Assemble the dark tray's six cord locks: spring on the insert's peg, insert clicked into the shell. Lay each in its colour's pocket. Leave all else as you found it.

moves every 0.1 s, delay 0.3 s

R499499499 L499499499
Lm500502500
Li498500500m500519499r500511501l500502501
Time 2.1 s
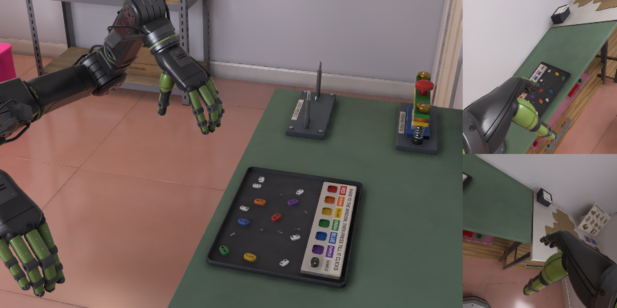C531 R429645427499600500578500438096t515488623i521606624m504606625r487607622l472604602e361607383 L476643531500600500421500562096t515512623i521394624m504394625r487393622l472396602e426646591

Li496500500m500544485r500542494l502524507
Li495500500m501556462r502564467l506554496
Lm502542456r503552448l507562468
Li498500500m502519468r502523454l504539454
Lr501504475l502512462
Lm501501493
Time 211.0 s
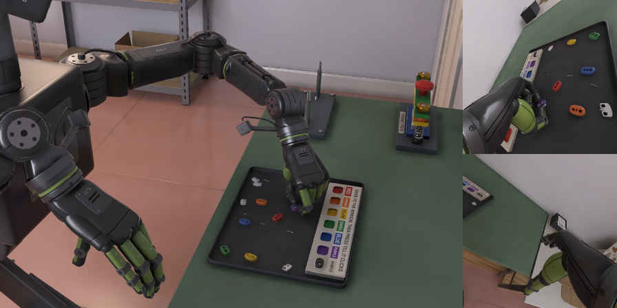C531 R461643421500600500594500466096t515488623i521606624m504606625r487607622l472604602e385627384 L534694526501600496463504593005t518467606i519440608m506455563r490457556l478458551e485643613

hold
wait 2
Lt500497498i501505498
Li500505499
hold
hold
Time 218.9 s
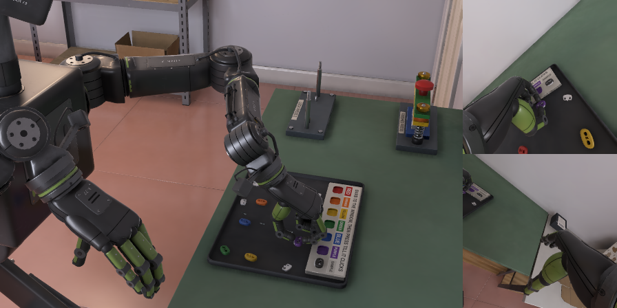C531 R461643420500600500594500466096t515488623i521606624m504606625r487607622l472604602e385627384 L532690494502600499404502526004t518467606i518441608m506456566r490459559l478460554e499638578

L499499501
hold
hold
hold
hold
hold
hold
L500499502
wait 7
L499499501
hold
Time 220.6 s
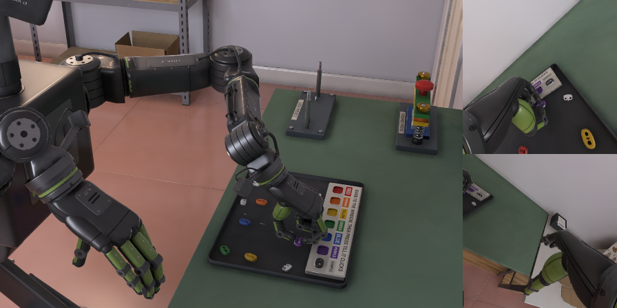C531 R461643420500600500594500466096t515488623i521606624m504606625r487607622l472604602e385627384 L532690494502600499404502526004t518467606i518441608m506456566r490459559l478460554e499638578

hold
hold
hold
Li501504498
hold
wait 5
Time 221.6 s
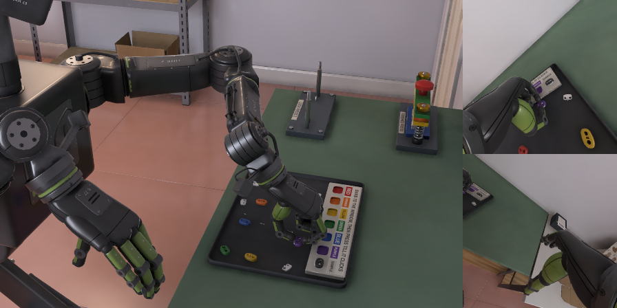C531 R461643420500600500594500466096t515488623i521606624m504606625r487607622l472604602e385627384 L532690494502600499404502526004t518467606i519441608m506456566r490459559l478460554e499638578

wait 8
L505499499
L512499498500499500500
L518500497500498500500
L521500496500498499500
L519500496
L514499498
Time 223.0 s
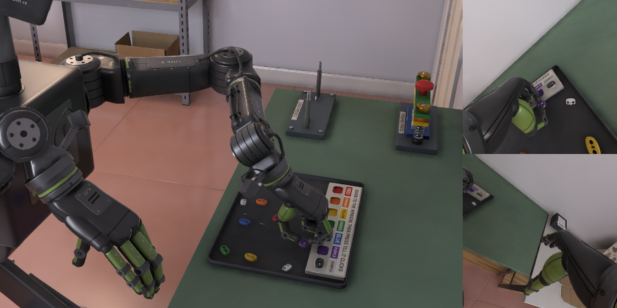C531 R461643420500600500594500466096t515488623i521606624m504606625r487607622l472604602e385627384 L536690493502600499403502525004t518467606i519441608m506456566r490459559l478460554e500639576

L507500499
L502502500
L500503501500499500500
L499503501
L499503501
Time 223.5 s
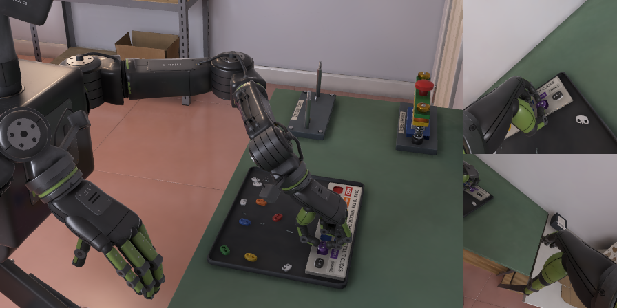C531 R461643420500600500594500466096t515488623i521606624m504606625r487607622l472604602e385627384 L543691491502600499403503524004t518467606i519441608m506456566r490459559l478460554e500640573

L499502501
hold
hold
hold
hold
